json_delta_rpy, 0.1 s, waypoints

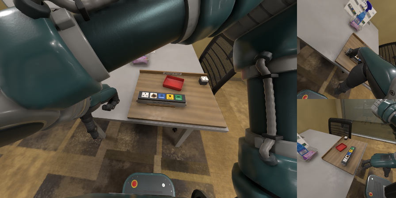R 279 142 242, 0 0 -100, 100 0 0, 96, tips 15 -12 123, 23 106 124, 6 106 125, -10 39 71, -22 38 64. Camera 130 2 492, 65 2 -76, 4 -100 0

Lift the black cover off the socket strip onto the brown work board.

{"arm": {"position": {"x": 10.8, "y": -8.8, "z": -5.7}, "rotation": {"roll": 0.0, "pitch": -0.1, "yaw": 0.0}, "grip": 0.92, "thumb": {"thumb_x": 0.0, "thumb_y": 8.5, "thumb_z": 1.0}, "index": {"index_x": 0.1, "index_y": -11.6, "index_z": 1.1}, "middle": {"middle_x": 0.0, "middle_y": -9.0, "middle_z": 0.0}, "ring": {"ring_x": 0.0, "ring_y": 1.1, "ring_z": -4.6}, "little": {"little_x": 0.2, "little_y": 0.7, "little_z": -4.0}}}
